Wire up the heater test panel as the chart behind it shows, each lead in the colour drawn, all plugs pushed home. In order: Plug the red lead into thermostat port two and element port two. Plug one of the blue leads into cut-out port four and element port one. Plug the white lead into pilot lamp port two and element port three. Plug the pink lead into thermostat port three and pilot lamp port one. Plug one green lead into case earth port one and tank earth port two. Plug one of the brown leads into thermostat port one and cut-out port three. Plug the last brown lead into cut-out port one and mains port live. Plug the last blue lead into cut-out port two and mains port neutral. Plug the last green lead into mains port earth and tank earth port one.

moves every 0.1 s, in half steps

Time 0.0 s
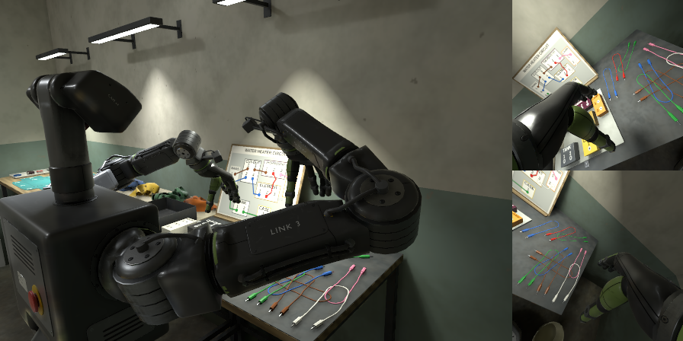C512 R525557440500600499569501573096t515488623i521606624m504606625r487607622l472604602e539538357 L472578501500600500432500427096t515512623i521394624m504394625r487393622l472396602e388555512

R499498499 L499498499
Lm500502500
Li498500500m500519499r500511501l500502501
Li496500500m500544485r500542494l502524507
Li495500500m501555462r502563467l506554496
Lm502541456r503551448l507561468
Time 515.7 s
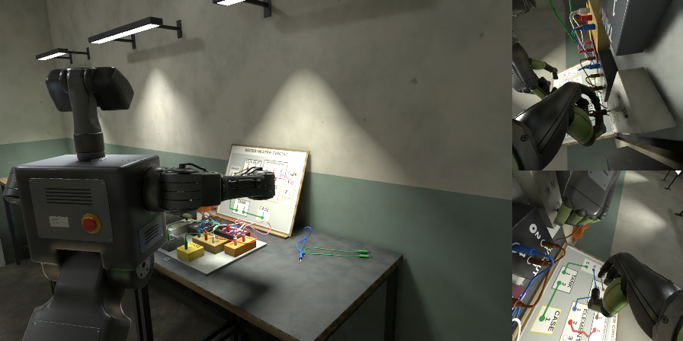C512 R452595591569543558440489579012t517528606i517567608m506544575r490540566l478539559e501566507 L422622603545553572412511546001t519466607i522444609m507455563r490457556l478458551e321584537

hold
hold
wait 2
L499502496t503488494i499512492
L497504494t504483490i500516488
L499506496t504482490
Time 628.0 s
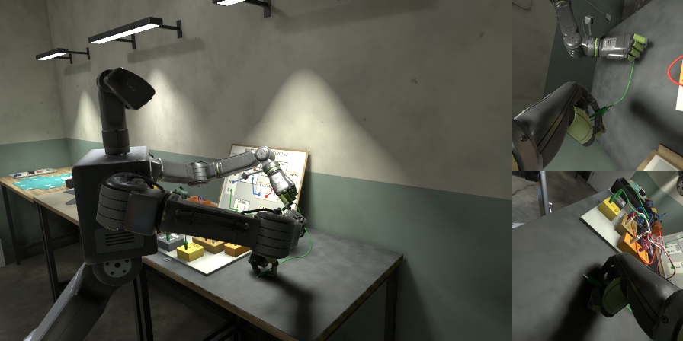C512 R501641505500600500422500562012t517528606i517566608m506543574r490540567l479539559e505572422 L528600551542591505487500599001t517465606i519444608m507455563r490457556l478459551e438575589

R499512499
R500504497
Lt502492497
hold
L500498497
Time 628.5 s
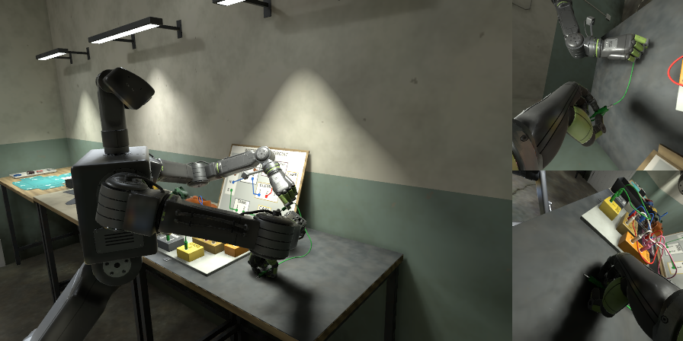C512 R501642505500600500422500562012t518528606i518566607m506543574r490540567l479539559e505572422 L528600551542591505487500599001t518466606i519445607m507455563r490457556l478459551e438575589

R500500497i500501502
R500496497t500505501i500496502e503492503
Ri500496501
Rt500504500i500495500
Rt500502500i501495500
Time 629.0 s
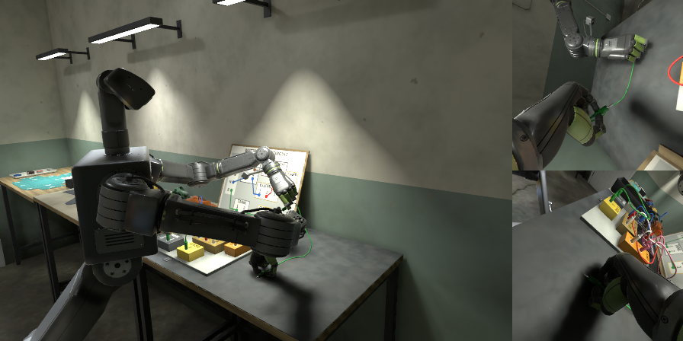C512 R501641505500600500422500562005t518532607i518561608m506543574r490540567l479539559e505571422 L528600551542591505487500599001t519466607i519445607m507455563r490457556l478459551e438575589

Ri501495500
Rt500502500i501495500
Rt500503500i500495500
Rt500499499i500499499
Rt500501498i500498498m500500499r500501498l500500499
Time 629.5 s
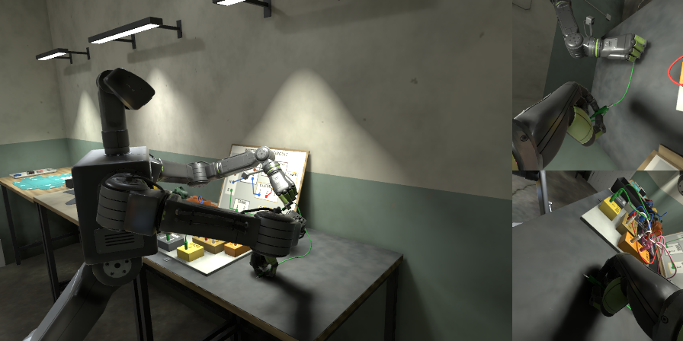C512 R501641505500600500422500562003t517533607i518557608m506543574r490540567l479539559e505571422 L528600551542591505487500599001t519466607i519445607m507455563r490457556l478459551e438575589

R499498499t501504497i501496497m500500497r500500497l501500498
Rt501506497i501495498r500500497l501501497
R499500499m500500497r500500497
R499502499t500506498i501494498m500500497r500500497l501500497
R497502497m500500497r500500497l500500498
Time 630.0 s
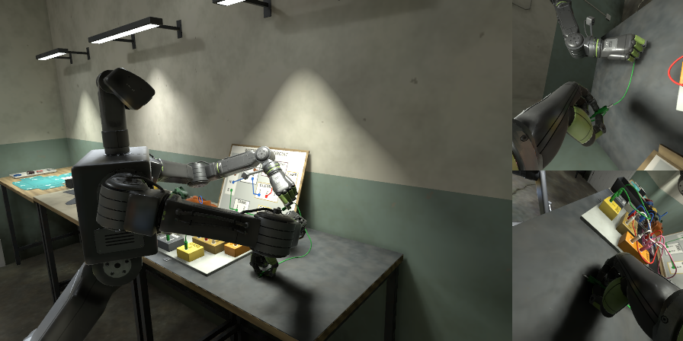C512 R501642505500600500422500562000t518534606i519556607m507543569r491540562l479539555e505571422 L528600551542591505487500599001t519466607i519445607m507455563r490457556l478459551e438575589

Rm500500497r500500497l500500498
Rm500500497r500500497l500500498
hold
R500500497t501507497i501494497m500500497r499501498l500501498 L499494499
R500484497t501509496i501492496r499501498 L500478497500498494500
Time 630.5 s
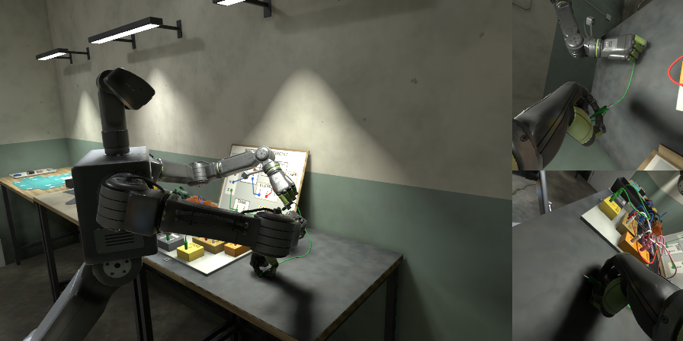C512 R501642505500600500422500562000t517534606i519556607m507543565r490540559l479540553e505571422 L528600551542591505487500599001t519466607i519445607m507455563r490457556l478459551e438575589

R500462497501500499500m500501498 L503456497498492490500t500491497
R503434500507504496500t501510496i502491496r500501499l500501499 L504428499500488483500e489476514
R507416501513510493500m500501499r500501499 L506406500500484477500
R513404501517514489500e505450458 L506396500500482475500
R517398503518516484500e502448455 L508396500500480475500
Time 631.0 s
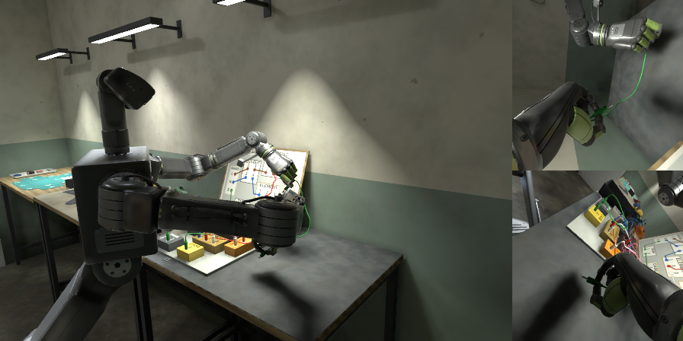C512 R504621506508599510427499568000t517535606i520556608m507545563r490541557l478541551e506562415 L531577552558581512474504596001t518466607i519444608m507455563r490457556l478459551e436569592

R518398504520518483500t502509495i501491494r500501499e500448458 L511396500501480473500
R517398505520518483500e497450460 L517400500503480472500
R516398504520518483500e494450463 L533420504504480473500
R518396504518520481500e493450468 L548444508503480475500
R518398504518520481500e491450475 L548472508503484480500
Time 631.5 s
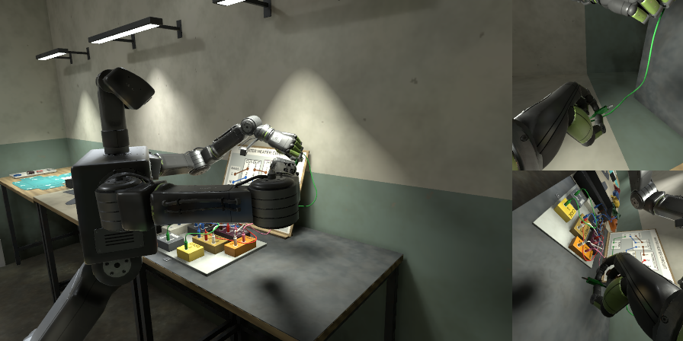C512 R509595508525594523439497579000t517535606i521555608m507545563r490542556l478541551e505548404 L539556554571566525458510590001t518466607i519444608m507455563r490457556l478459551e438562592

R517398505517518480500e490448479 L537488505504490487500
R516398504517518480500e487444482 L520496503
R516398504515520479500
R517398505514520477500 L496498499500500497500
R523400508514520477500
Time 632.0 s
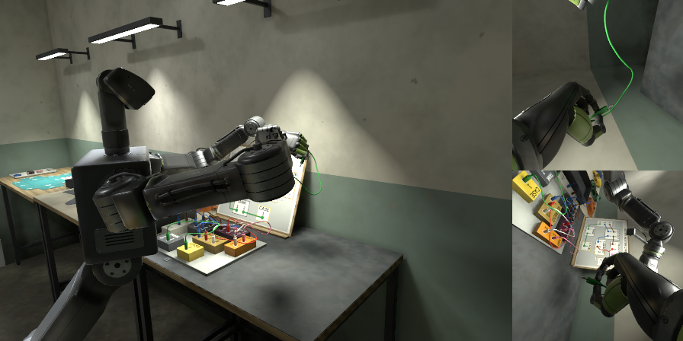C512 R516564510550581531455494589000t517535606i521555608m507545563r490542556l478541551e502532399 L544555555574561530455511589001t518466607i519444608m507455563r490457556l478459551e441562590

R533412512515522476500 L499500499500500500500
R548426517514522474500e492462514
R565446522512522473500e497472523 L499498499
R578464526512522473500t503509496i499491495r500501500e505490532
R587482532511522474500e512506542
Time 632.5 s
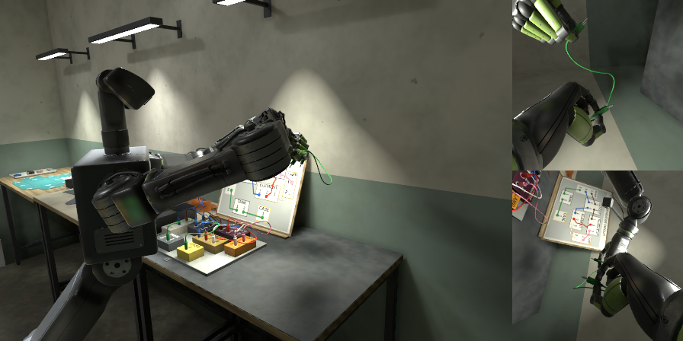C512 R534548517573563527472491596000t518535606i519556608m507545563r490543556l478541551e500524404 L544555555573561530455511589001t518466607i519444608m507455563r490457556l478459551e441562590

R592494532510522473500e516516549
R589498532508520474500
R581502529505518477500
R561502521504514482500
R540500511504510487500
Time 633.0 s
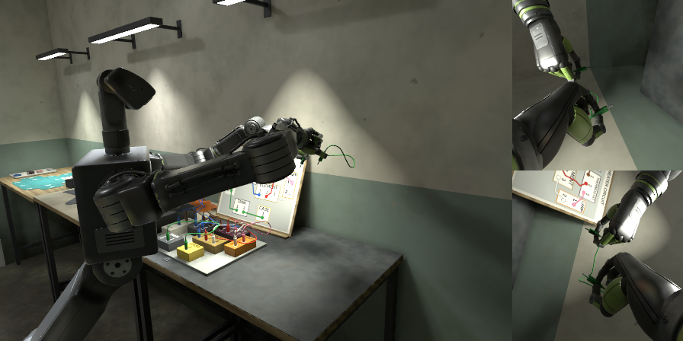C512 R556547525587546518486489598000t519535606i519556608m507545563r490543556l478541551e504529416 L544555555573561529455511589001t518466607i519444608m507455563r490457556l478459551e441562590

R518500504
hold
Lt500491496i502510494
hold
hold
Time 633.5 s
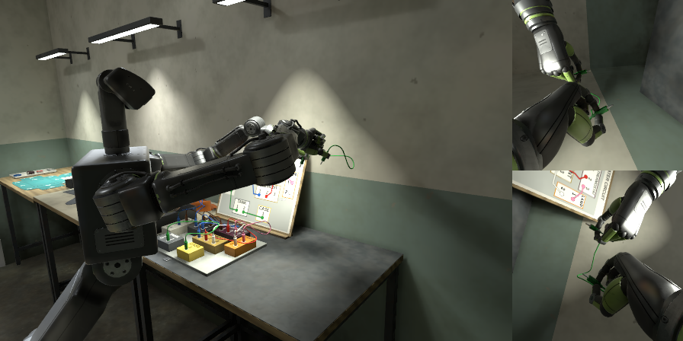C512 R557547526588544517487488598000t519535606i519556608m507545563r490543556l478541551e505530418 L544555555573561530455511589001t518465607i519444608m507455563r490457556l478459551e441562591

hold
hold
B495502507
B485506519
B473510534
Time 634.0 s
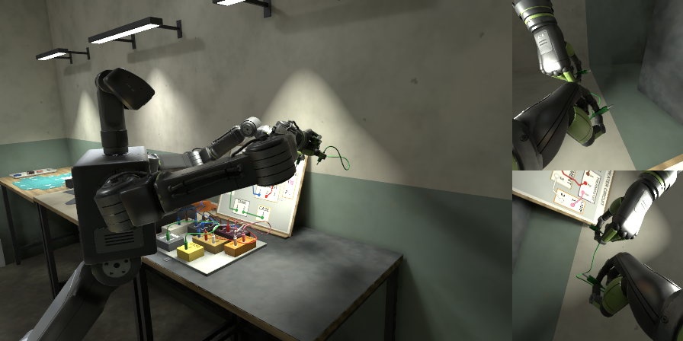C512 R555549529587545519485488598000t519535606i519556608m507545563r490543556l478541551e503530420 L541556559572562531453511588001t518465607i519444608m507455563r490457556l478459551e435562592

B462513547
B453516557
B448517564
B444518570
B442518572
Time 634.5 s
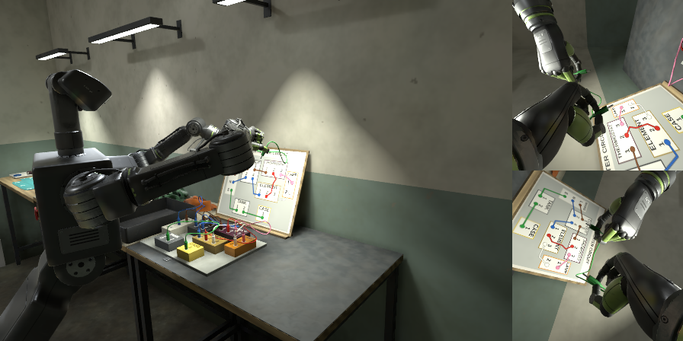C512 R502547564580544540460488591000t519535606i519556608m507545563r490543556l478541551e484530443 L481555589563561549432511573001t518465607i519444608m507455563r490457556l478459551e379562595

B444518570
B448517565
B454515558
R506500497500500500500 B462512548
B471510537
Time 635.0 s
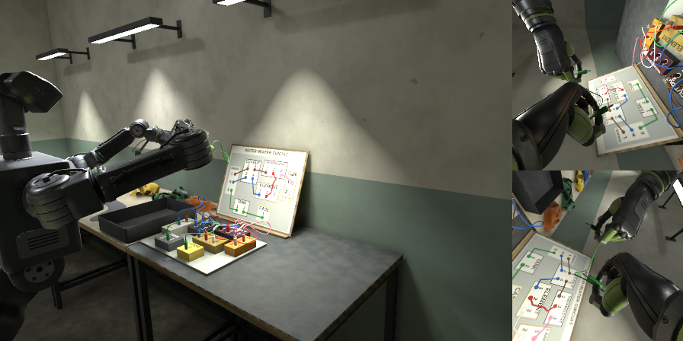C512 R452547583570544557441489580000t519535606i519556608m507545563r490543556l478541551e460530462 L426555602551561561418511556001t518465607i519444608m507455563r490457556l478459551e323562585

B483506522
B494502508
hold
hold
Rt500509496
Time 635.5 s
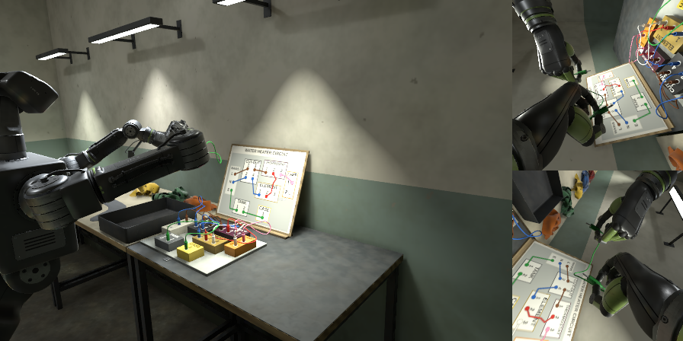C512 R448548585568544558440489579000t519535606i519556608m507545563r490543556l478541551e456530465 L422556604549561562417511554001t518465607i519444608m507455563r490457556l478459551e314562582

hold
R490492493
hold
hold
hold
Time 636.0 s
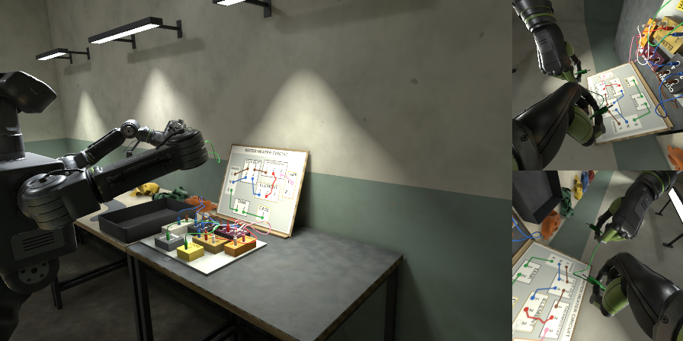C512 R447547584568544559439489579000t518535606i519556608m507545563r490543556l478541551e455530465 L420555603549561562417511554001t518465607i519444608m507455563r490457556l478459551e314562582

hold
hold
hold
R496514493 L496516493
R494538489 L493540490
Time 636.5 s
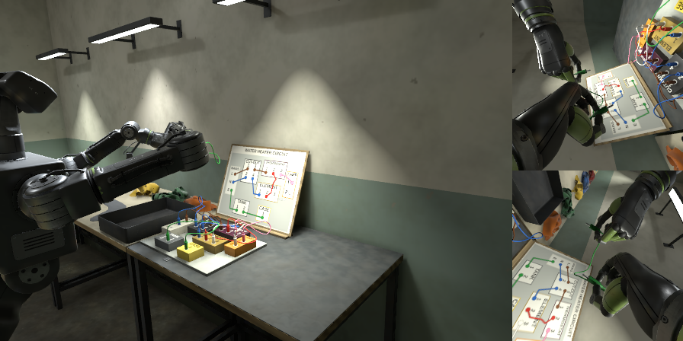C512 R446550584568544559439489579000t518535606i519556608m507545563r490543556l478541551e456531464 L420558603549561562417511554001t518465607i519444608m507455563r490457556l478459551e313563582

R490568485 L490570487
R487588482 L487590482
R486598480501502499500 L486600480
R486598478 L486600480
R484598479e506568494 L486600480e484526490
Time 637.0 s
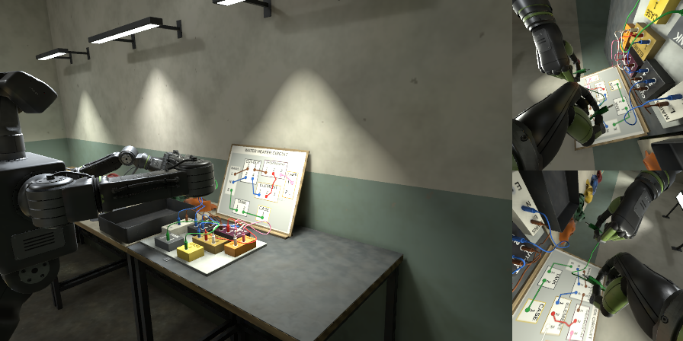C512 R443573579568544558440488579000t518535606i519556608m507545563r490543556l478541551e459549463 L417581599548561563417511554001t518465607i519444608m507455563r490457556l478459551e304575579

R484598479 L486600478499500499500e470544482
R486594480 L484600479
R487586482 L486600480
R491564486 L489590483
R494540489 L491580489
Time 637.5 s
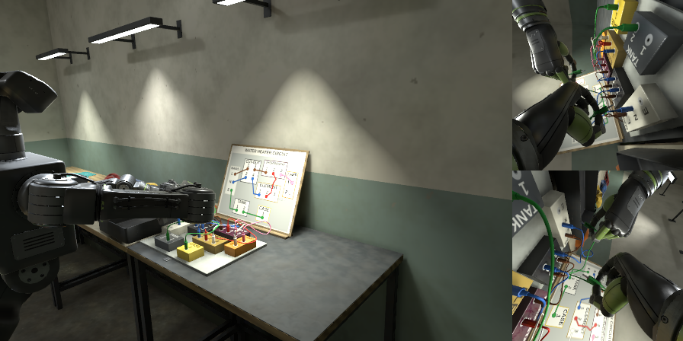C512 R440598575568544559440488579000t518535606i519556608m507545563r490543556l478541551e459566461 L413611594549561562417512554001t518465607i519444608m507455563r490457556l478459551e297587573

R499518493 L496562493
R499504496 L499542496
L500518497t500491495
L500504497
hold
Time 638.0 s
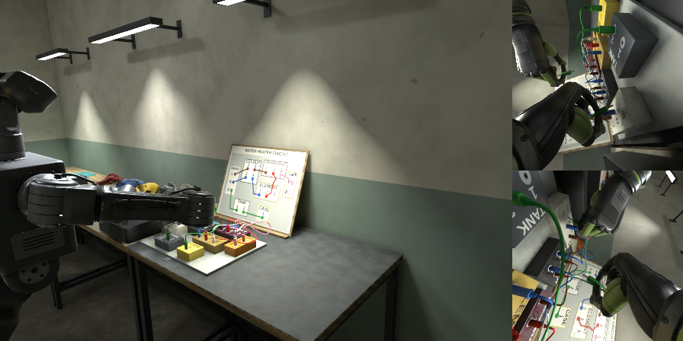C512 R439600574568544559440488579000t518535606i519556608m507545563r490543556l478541551e459568460 L413619594549561563417511554001t518465606i519444608m507455563r490457556l478459551e296591571

hold
hold
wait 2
L497500497
L493504496
L491506497
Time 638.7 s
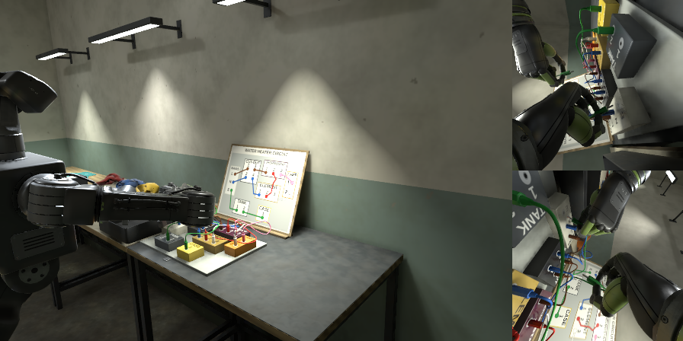C512 R439599574568544559440488579000t518535606i519556608m507545563r490543556l478541551e459568460 L412620594549561562417511554000t518465606i519444608m507455563r490457556l478459551e295592571

L491504497
L494504497
L499502496
L499502496
Ri502490494 L500504494
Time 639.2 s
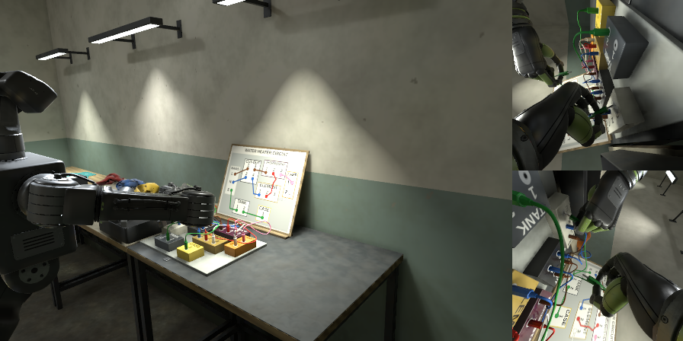C512 R439599574568544559440488579000t518535606i519556608m507545563r490543556l478541551e459568460 L411621594549561562417511554000t518465606i519444608m507455563r490457556l478459551e294592570

L499504493
L499504493
L499502496
L499502496
hold
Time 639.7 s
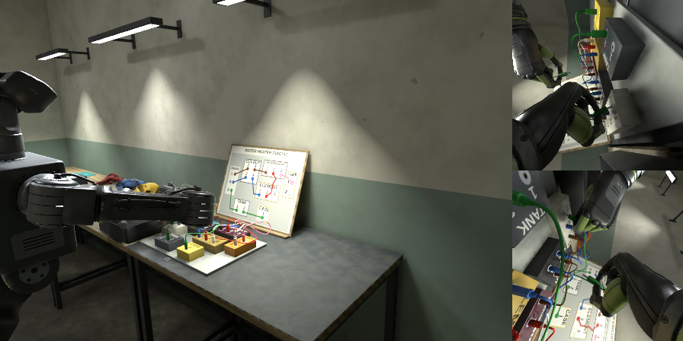C512 R439599574568544559440488579000t518535606i519555608m507545563r490543556l478541551e459568460 L411622593549561563417511554000t517465606i519444608m507455563r490457556l478459551e294593570

hold
hold
hold
L496498493
L493496487
L493496485
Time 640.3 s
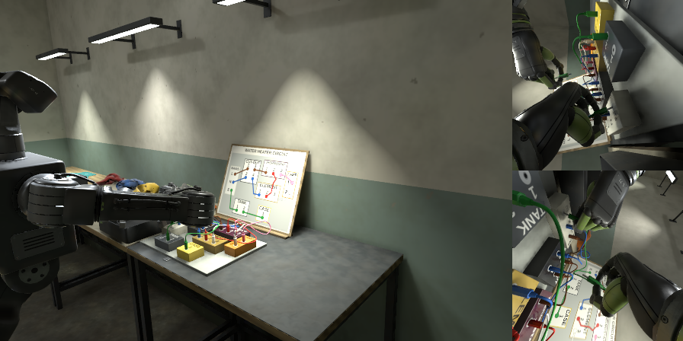C512 R439600574568544559440488579000t518535606i519555608m507545563r490543556l478541551e459568460 L411622592549561563417511554000t517465606i519444608m507455563r490457556l478459551e293593570

R500498497 L494498483
L493498482
L493500485
L497502489
L497504492
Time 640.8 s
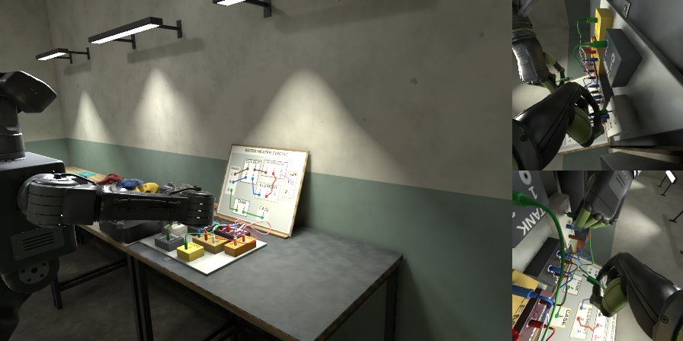C512 R439600574568544559440488579000t518535606i519555608m507545563r490543556l478541551e459568460 L409622589549561563417511554001t515465606i519444608m507455563r490457556l478459551e292594569

L497504494
L499506496
L500506497
L500506497
hold
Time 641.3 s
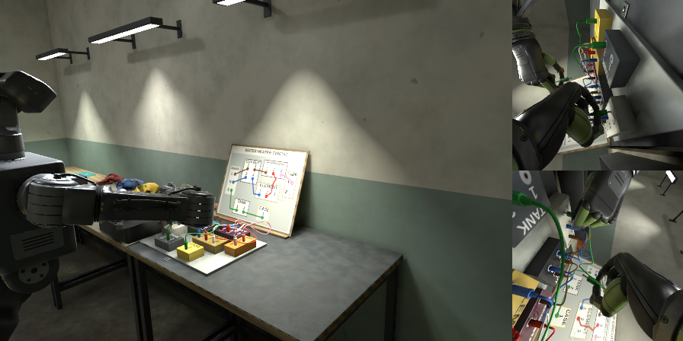C512 R439600574568544559440488579000t518535606i519555608m507545563r490543556l478541551e459568460 L409622589549561563417511554001t515465606i519444608m507455563r490457556l478459551e292594568

hold
Lt504491497
hold
hold
hold
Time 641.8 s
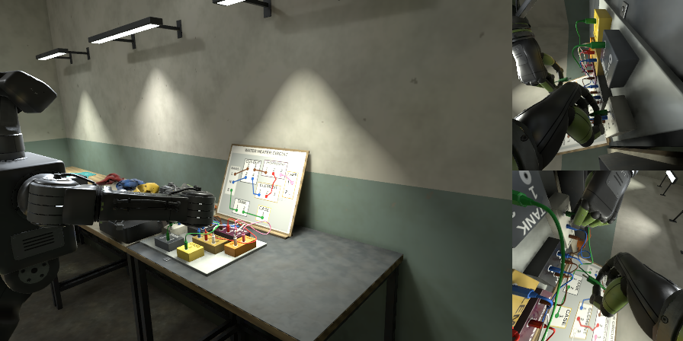C512 R439600574568544559440488579000t518535606i519555608m507545563r490543556l478541551e459568460 L409623589549561563417511554001t516466607i519445608m507455563r490457556l478459551e292595568

hold
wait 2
L499502496t504487494i503512492m500500501l500500501
L497504497t505479488i505519486r500501501
L497508497t506473481i506524479
L497514497t506472481
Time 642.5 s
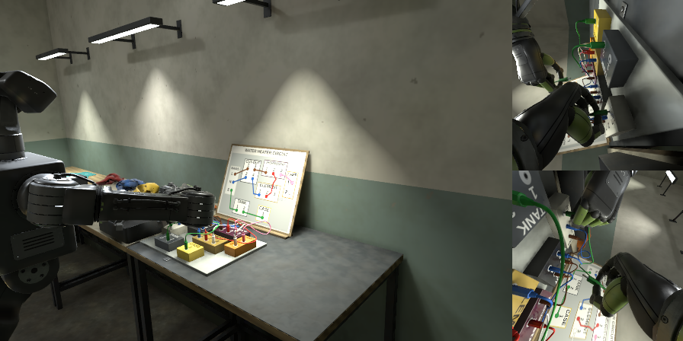C512 R439599574568544559440488579000t518535606i519555608m507545563r490543556l478541551e459568460 L409623589549561563417511554001t516465607i519444608m507455563r490457557l478459551e291595568

L497518497r500499499
L499522496i507525478m500500499
L499526496
L499528496497500503500
L496528496t506473480i506526479l501499499
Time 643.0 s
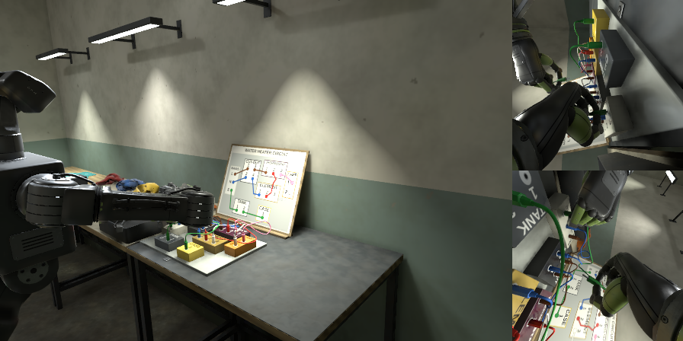C512 R439599574568544559440488579000t518535606i519555608m507545563r490543556l478541551e459568461 L409625589549560563417512554000t514464606i518444608m507455563r490457556l478459551e291595568

hold
hold
L499516496
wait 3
Lt507477484i505523482
Lt506481488i504520486
Rt500508496i502490493 L499510499t506484491i504517489
